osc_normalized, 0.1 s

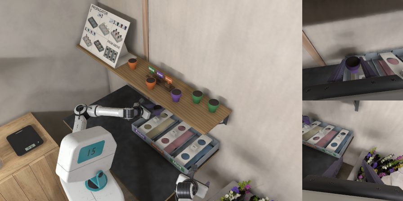R 483 -251 1058, 65 27 -71, 38 -92 0, 77. L 650 318 1006, 89 13 -43, 14 -99 0, 57. Base. Camera -77 -660 2153, 43 61 -66, 82 -57 -1

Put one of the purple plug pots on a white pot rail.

[0.000, 0.000, 0.000, 0.000, 0.000, 0.000, -0.20, 0.047, -0.025, -0.006, 0.000, 0.000, 0.000, 0.19, 0.000, 0.000, 0.000]
